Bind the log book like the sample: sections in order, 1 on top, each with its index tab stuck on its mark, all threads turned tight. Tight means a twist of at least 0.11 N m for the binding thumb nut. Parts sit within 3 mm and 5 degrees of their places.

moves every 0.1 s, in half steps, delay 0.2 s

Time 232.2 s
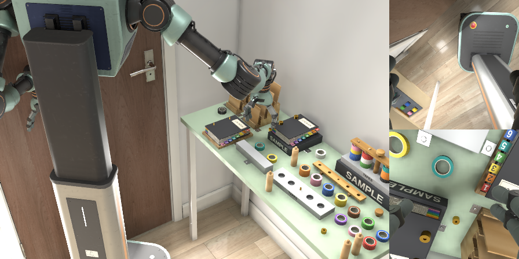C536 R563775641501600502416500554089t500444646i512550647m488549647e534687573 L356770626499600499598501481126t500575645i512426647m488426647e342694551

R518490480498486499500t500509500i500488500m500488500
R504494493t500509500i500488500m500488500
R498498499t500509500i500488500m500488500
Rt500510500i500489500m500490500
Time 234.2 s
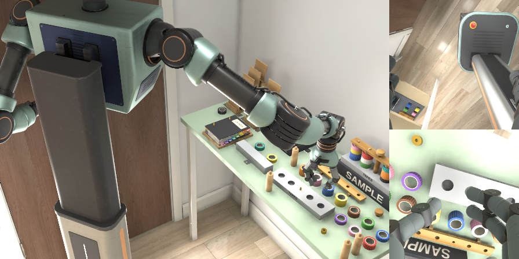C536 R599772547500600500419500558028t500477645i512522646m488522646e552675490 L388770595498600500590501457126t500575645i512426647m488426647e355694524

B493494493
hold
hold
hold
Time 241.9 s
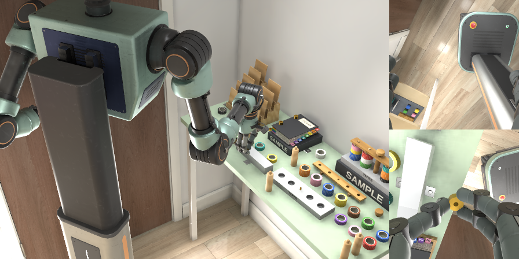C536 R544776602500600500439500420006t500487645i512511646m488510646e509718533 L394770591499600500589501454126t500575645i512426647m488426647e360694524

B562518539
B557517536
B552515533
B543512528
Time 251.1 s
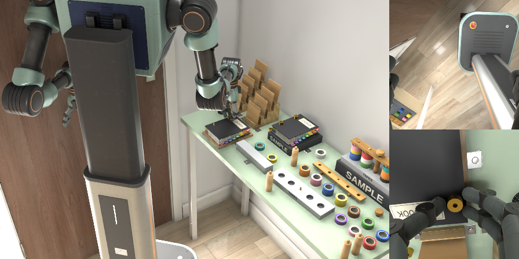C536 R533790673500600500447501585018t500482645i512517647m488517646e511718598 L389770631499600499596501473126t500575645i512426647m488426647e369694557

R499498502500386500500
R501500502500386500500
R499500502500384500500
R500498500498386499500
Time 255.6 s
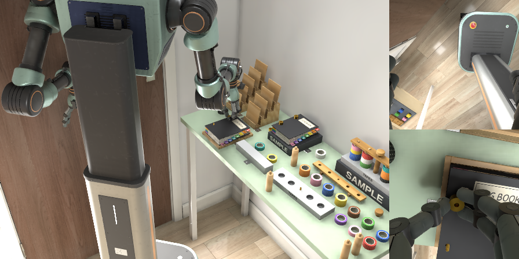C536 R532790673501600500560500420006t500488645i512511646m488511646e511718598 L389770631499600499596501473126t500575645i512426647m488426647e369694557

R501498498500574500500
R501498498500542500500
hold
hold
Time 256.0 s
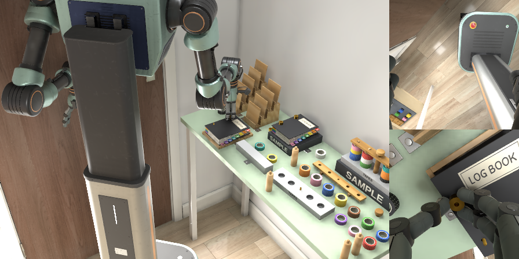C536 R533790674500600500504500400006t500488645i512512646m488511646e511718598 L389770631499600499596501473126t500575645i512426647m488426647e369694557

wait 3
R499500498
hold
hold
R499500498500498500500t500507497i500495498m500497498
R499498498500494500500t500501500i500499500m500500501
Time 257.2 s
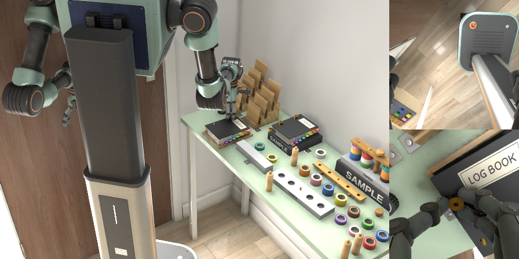C536 R533790673500600500509500400010t500486646i512513647m488511646e511718598 L389770631499600499596501473126t500575645i512426647m488426647e369694557

R496498499500390500500
R499500498500386500500m500502500
R501500498500384500500
R501498498500384500500m500501500
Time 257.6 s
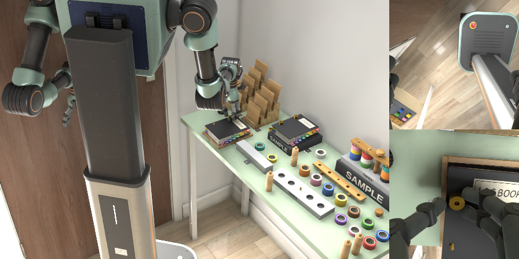C536 R532790673500600500570500428017t500482646i512517647m488515646e511718598 L389770631499600499596501473126t500575645i512426647m488426647e369694557

R499498496500384500500
R499500496500386500500
R500500494498386499500t500501499
R502502486496384499500
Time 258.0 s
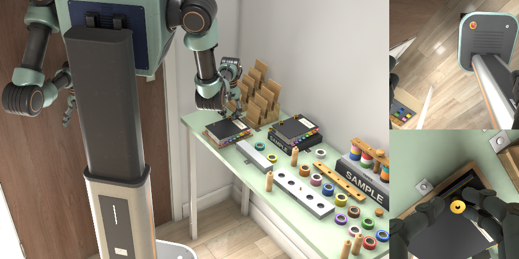C536 R532789674500600501600500504021t500480646i512517647m488518647e511718598 L389770632499600499596501473126t500575645i512426647m488426647e369694557

R506504477496386499500t500503498
R514506473497382497500
R521508468495382496500t500502500
R528510472495382495500t500499501
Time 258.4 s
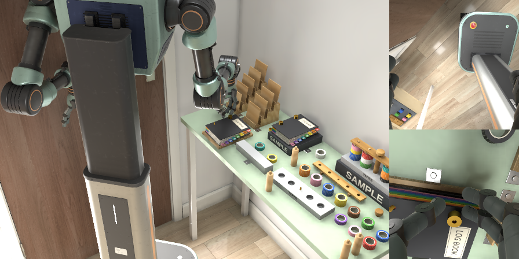C536 R529788676499600502565499576017t500482645i512517647m488516646e510718598 L388771632499600499596501473126t500575645i512426647m488426647e369693557

R521506485497382497500t500499501
R512502493498386499500m500491498
R502498499498388499500m500490497
R498498499498388499500m500491497
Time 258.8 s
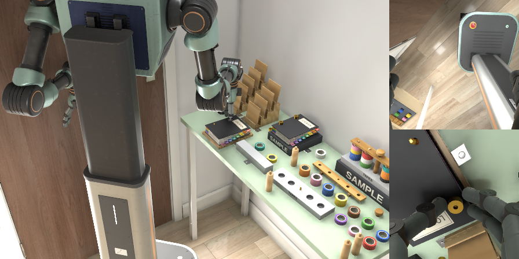C536 R533790672500600500485500599020t500483645i512517647m488522648e511719597 L389770631499600499596501473126t500575645i512426647m488426647e369694557

R499498502500384500500t500499501
R502500501500384500500m500499500
R502500499500386500500i500497499m500503501
R501500496498384499500i500494498
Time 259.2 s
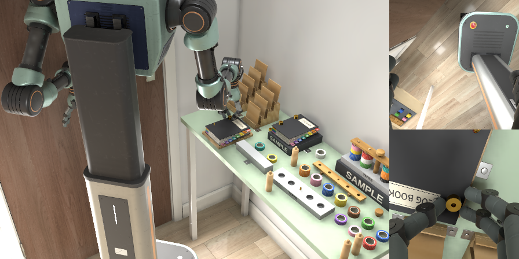C536 R533789673500600500417500556018t500482646i512521648m488513645e512718597 L389770632499600499596501473126t500575645i512426647m488426647e369694557

R500502492498384499500i500489497
R502504484496386499500t500500499i500486496
R507506475495384496500i500483496
R513510468495384496500i500481495
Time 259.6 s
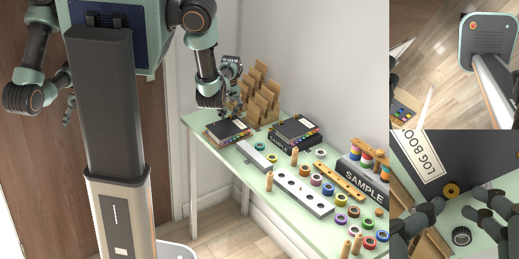C536 R532788677499600502403500478023t500482646i512528649m488516646e511718599 L388771632499600499596501473126t500575645i512426647m488426647e369694557

R524514465493400494500i500481495
R535516464494420492500i500481495
R521510483501452498500i500494499
Ri500499500
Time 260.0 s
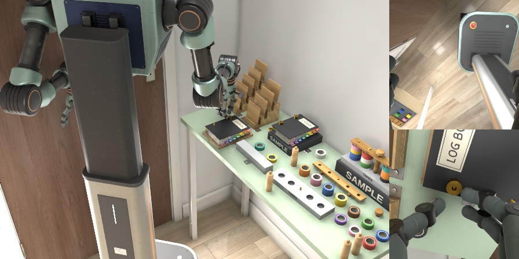C536 R531789674500600499443499418016t500482645i512514645m488516646e511718599 L387771632499600499596500473126t500575645i512426647m488426647e369693557

R493498504i500505502
Rt500500501i500507503
Ri500507502
Ri500505501
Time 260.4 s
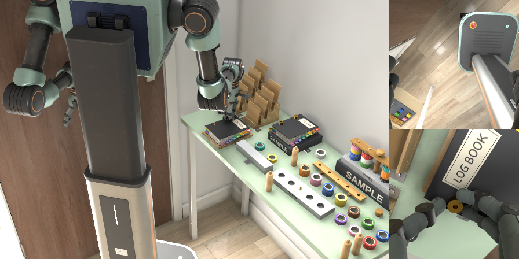C536 R534790673500600500455500411015t500482645i512512645m488516646e512718597 L389770631499600499596501473126t500575645i512426647m488426647e369694557

hold
R502500499
R500500500
Rt500499500i500499500
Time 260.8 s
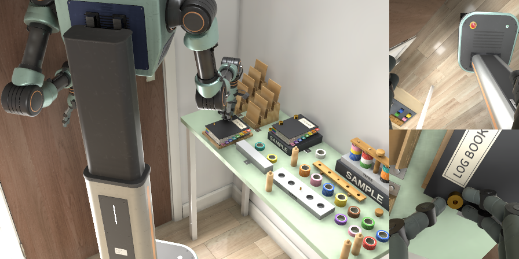C536 R533789673500600500455500411018t500482646i512518647m488516646e511718598 L389770631499600499596501473126t500575645i512426647m488426647e369694557

hold
hold
Rt500505500i500495500m500497501
hold
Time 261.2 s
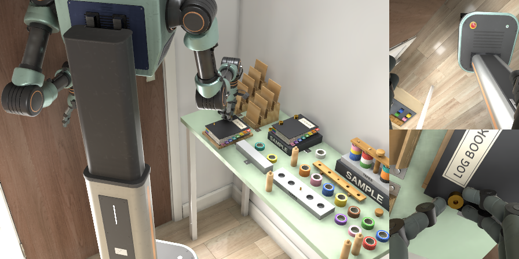C536 R533790674501600500455500411018t500482645i512517646m488516646e511718598 L389770632499600499596501473126t500575645i512426647m488426647e369694557

R499500498500502500500i500495500m500496500
R498500499500504500500t500505500i500500499m500495500
R500502500500512500500t500504498i500496499m500497499
R501502498500522500500t500509496i500493497m500495498
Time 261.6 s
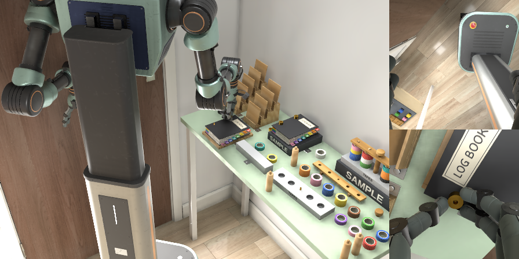C536 R533789673500600500454501411012t500485646i512514647m488513647e511718598 L389770631499600499596501473126t500575645i512426647m488426647e369694557

R501502496498546499500t500512494i500488495m500493496
R499500496500570500500t500511495i500489496
R499500496500594500500t500511495i500489496m500495498
R499500496500610500500m500497499
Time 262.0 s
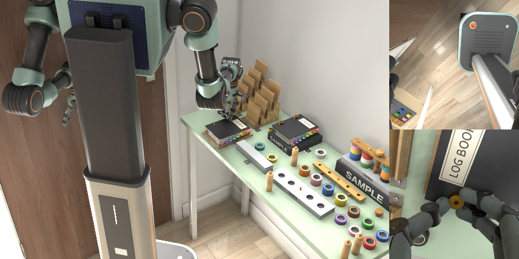C536 R533790674501600500433500425006t500488645i512514646m488508644e511718598 L389770632499600499596501473126t500575645i512426647m488426647e369694557

R499500496500616500500t500511495
R497500495502618501500
R495500495502620501500
R495500495500618500500
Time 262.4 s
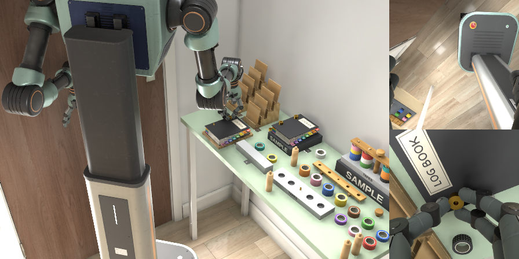C536 R534790673501600500400501495005t500488645i512513646m488507644e511718598 L389770632499600499596501473126t500575645i512426647m488426647e369694557

R493500494499622502500
R493500496502620501500
R492500498502618501500
R490500497502618501500
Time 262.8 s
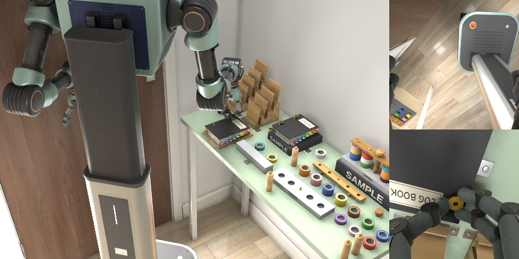C536 R534790673501600500432501573005t500487645i512512646m488507644e512718598 L389770632499600499596501473126t500575645i512426647m488426647e369694557

R490500499500620500500
R492500500500618500500
R491500502502618501500
R491500502502620501500
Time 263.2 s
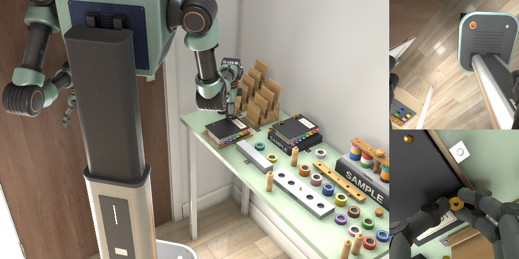C536 R533790672501600499511501599005t500488644i512512646m488508644e511718597 L389770631499600499596501473126t500575645i512426647m488426647e369694557

R493500504502620501500
R493500504502620501500
R495500505502618501500
R496500505502618501500
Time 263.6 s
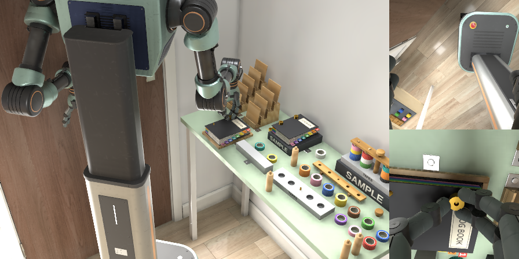C536 R533790672501600499583500555005t500488644i512512646m488508644e511718597 L389770631499600499596501473126t500575645i512426647m488426647e369694557

R498500506500620500500
R498500506500620500500
R498500506501620498500
R501500504501618498500
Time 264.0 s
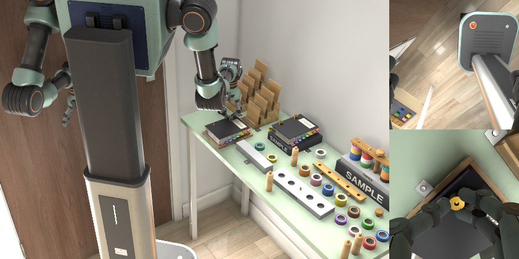C536 R532790673500600499596500473005t500488644i512513646m488508645e511718598 L389770631499600499596501473126t500575645i512426647m488426647e369694557

R501500502502618501500
R503500503502616501500
R502500501500600500500
R502500501500578500500
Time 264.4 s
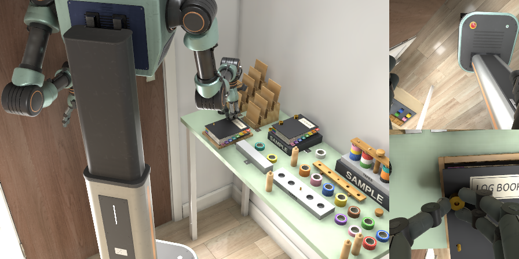C536 R532790673500600500543500410005t500488644i512513646m488508644e511718598 L389770631499600499596501473126t500575645i512426647m488426647e369694557

R502500501500544500500
hold
R501500498
hold
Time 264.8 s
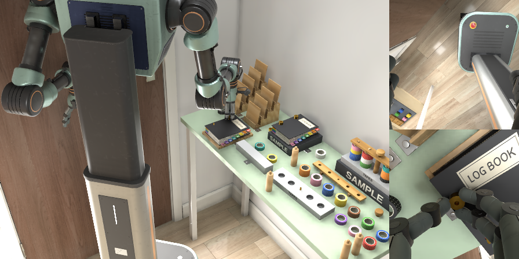C536 R532790674500600500497500400006t500488645i512513646m488508644e511718598 L389770631499600499596501473126t500575645i512426647m488426647e369694557

Rt500508497i500493498
R501498498500498500500t500503499i500497500m500499500
R501498498500492500500t500499500i500501500m500501500
R501498498500480500500t500498500i500502500m500502500
R500498500500462500500t500497500i500503500m500504500
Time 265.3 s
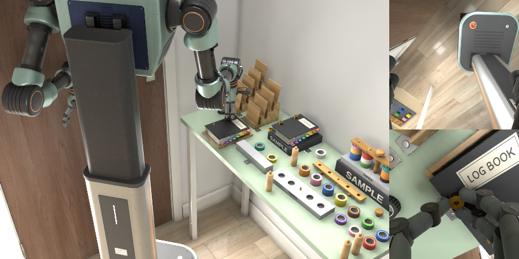C536 R532790674500600500499500400007t500487645i512514646m488508645e511718598 L389770631499600499596501473126t500575645i512426647m488426647e369694557

R500498500500430500500m500503500
R498498499500404500500i500502500m500502500
R499498498500390500500m500501500
R499498498500388500500
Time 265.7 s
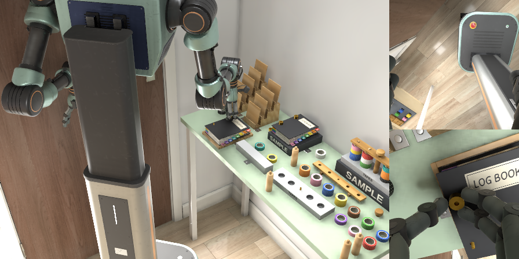C536 R532790673500600500537500407013t500484645i512516646m488512645e511718598 L389770631499600499596501473126t500575645i512426647m488426647e369694557

R499498498500384500500
R499500498500386500500i500499500
R499500498500384500500
R501498498500386500500
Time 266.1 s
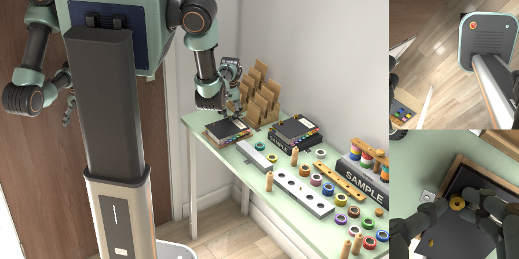C536 R532790673500600499593499464014t500484645i512517646m488512645e511718598 L389770631499600499596501473126t500575645i512426647m488426647e369694557

R501498498500384500500
R501500498499386502500
R500500500499384502500
R500498500500384500500i500499500
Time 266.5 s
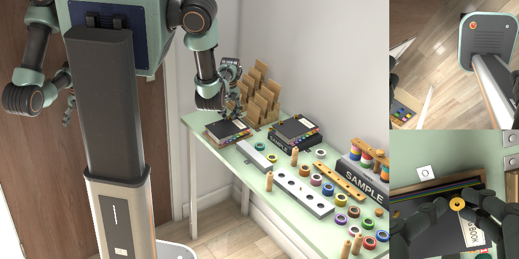C536 R532790672501600500590499544013t500484645i512516646m488513645e511718597 L389770631499600499596501473126t500575645i512426647m488426647e369694557

R498498499500386500500m500499500
R499498498500386500500m500498499
R501498498500384500500
R500500500500384500500
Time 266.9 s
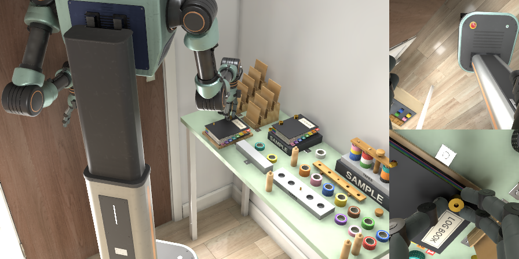C536 R533790673501600500528500596013t500484645i512516646m488513645e511718597 L389770631499600499596501473126t500575645i512426647m488426647e369694557

R498500499498386501500
R500498500498386499500
R500498500500386500500
R501498498500384500500
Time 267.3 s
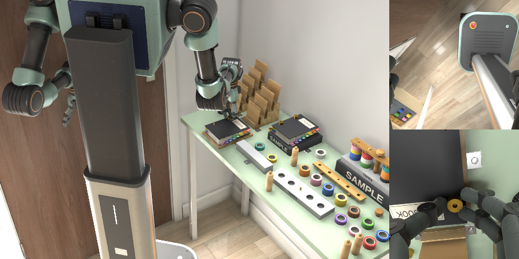C536 R533790673500600500447500585013t500484645i512516646m488512644e511718597 L389770631499600499596501473126t500575645i512426647m488426647e369694557

R502500499500388500500t500501499
R502500501500386500500
R499498502500386500500
R498498501498384499500m500500501
